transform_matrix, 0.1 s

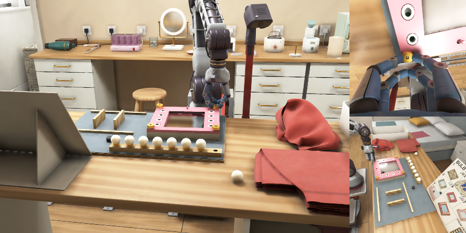R 519 55 866, 0 0 -100, -14 -99 0, 16, tips 17 -16 146, 18 16 146, -18 5 141, -18 -5 141. Base. Camera 1786 87 1314, -92 -15 -37, -15 99 -2
matrix: 0.990 -0.141 -0.001 0.519 -0.141 -0.990 0.000 0.055 -0.001 0.000 -1.000 0.866; gripper: 0.016; thumb: 0.017 -0.016 0.146; index: 0.018 0.016 0.146; middle: -0.018 0.005 0.141; ring: -0.018 -0.005 0.141
base: 0.000 0.000 0.000

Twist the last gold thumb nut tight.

matrix: 0.989 -0.150 -0.001 0.519 -0.150 -0.989 0.000 0.055 -0.001 0.000 -1.000 0.868; gripper: 0.000; thumb: 0.017 -0.017 0.146; index: 0.018 0.015 0.146; middle: -0.018 0.004 0.141; ring: -0.018 -0.004 0.141
